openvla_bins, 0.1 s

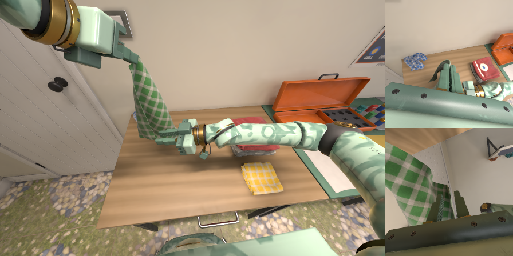R -105 32 433, -96 7 27, -13 73 -67, 24. L -139 -159 288, 28 -14 95, 93 27 -24, 2. Base. Head -8 48. Camera 1346, 0 -67 -74

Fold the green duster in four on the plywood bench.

124 129 130 128 128 128 56 128 128 128 128 128 128 0 128 128 128 128 128
